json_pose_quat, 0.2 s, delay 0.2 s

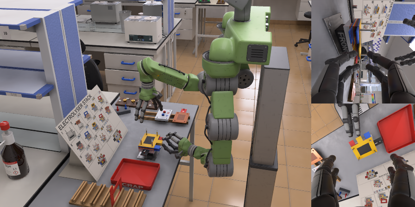R 448 -52 236, 0 0 -100, 42 91 0, 126, tips 18 -74 147, 18 74 147, -18 73 147, -18 -74 147. L 360 -54 84, 93 -37 -1, 1 0 100, 23, tips 19 16 146, 18 -22 148, -18 -15 147, -18 15 147. Base. Camera -21 1324 1076, 26 -84 -48, -96 -28 -4
{"right": {"position": [0.448, -0.052, 0.236], "rotation": [0.000, -0.216, -0.976, 0.001], "gripper": 0.126, "thumb": [0.018, -0.074, 0.147], "index": [0.018, 0.074, 0.147], "middle": [-0.018, 0.073, 0.147], "ring": [-0.018, -0.074, 0.147]}, "left": {"position": [0.360, -0.054, 0.084], "rotation": [0.582, 0.589, 0.398, 0.395], "gripper": 0.023, "thumb": [0.019, 0.016, 0.146], "index": [0.018, -0.022, 0.148], "middle": [-0.018, -0.015, 0.147], "ring": [-0.018, 0.015, 0.147]}, "base": [0.000, 0.000, 0.000]}

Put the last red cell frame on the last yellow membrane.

{"right": {"thumb": [0.018, -0.073, 0.148]}, "left": {"position": [0.348, -0.008, 0.096], "rotation": [0.595, 0.504, 0.536, 0.323], "gripper": 0.017, "index": [0.018, -0.016, 0.147], "ring": [-0.018, 0.015, 0.146]}}
